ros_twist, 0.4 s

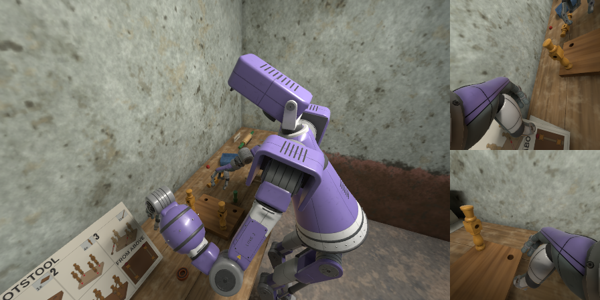R 425 -75 862, 5 49 -87, 100 -4 3, 52, tips 15 13 125, 24 80 126, 6 80 125, -10 40 66. L 494 312 954, 21 23 -95, -74 68 0, 41, tips 15 -19 124, 23 -75 125, 7 -75 125, -10 -40 66. Base. Camera -19 666 1583, 41 -76 -50, -89 -45 -4

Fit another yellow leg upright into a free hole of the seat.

right_twist: {linear: {x: 0.153, y: -0.172, z: -0.047}, angular: {x: -0.94, y: 0.13, z: -0.23}}
right_gripper: {position: 0.052}
right_thumb: {thumb_x: 0.000, thumb_y: 0.000, thumb_z: 0.000}
right_index: {index_x: 0.000, index_y: 0.000, index_z: 0.000}
right_middle: {middle_x: 0.000, middle_y: 0.000, middle_z: 0.000}
right_ring: {ring_x: 0.000, ring_y: 0.000, ring_z: 0.000}
left_twist: {linear: {x: 0.000, y: 0.000, z: 0.000}, angular: {x: 0.00, y: 0.00, z: 0.00}}
left_gripper: {position: 0.041}
left_thumb: {thumb_x: 0.000, thumb_y: 0.000, thumb_z: 0.000}
left_index: {index_x: 0.000, index_y: 0.000, index_z: 0.000}
left_middle: {middle_x: 0.000, middle_y: 0.000, middle_z: 0.000}
left_ring: {ring_x: 0.000, ring_y: 0.000, ring_z: 0.000}
cmd_vel: {linear: {x: 0.000, y: 0.000}, angular: {z: 0.000}}
